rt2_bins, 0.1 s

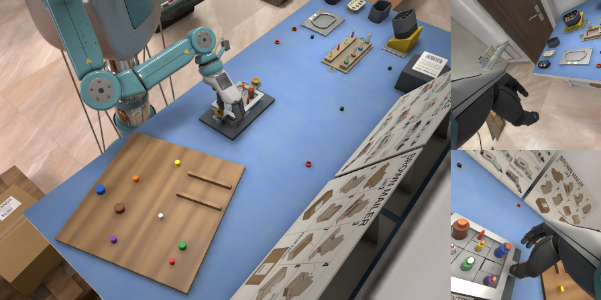R 443 -252 68, 0 0 -100, 76 -64 -1, 52, tips 17 10 125, 24 77 126, 7 77 125. L 378 499 247, 0 0 -100, -87 -50 0, 26, tips 15 -18 124, 15 -75 125, 7 -43 74. Base. Camera 592 -1006 858, -13 62 -78, 98 21 0

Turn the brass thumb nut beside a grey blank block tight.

0 130 124 128 128 128 128 135 128 128 128 128 128 128 128 128 128 128 128 128 128 128 128 185 128 128 128 128 128 128 128 128 128 128 128 128
